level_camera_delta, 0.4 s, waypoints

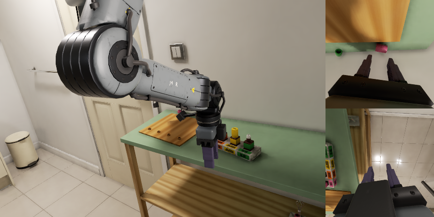R 88 416 609, 0 100 0, -42 0 -91, 38. L 24 476 1267, 56 77 31, -48 0 88, 45. Base. Camera 538, -5 36 93, 99 14 0

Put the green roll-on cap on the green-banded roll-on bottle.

R500500499 L503530502500503500500 B500500500
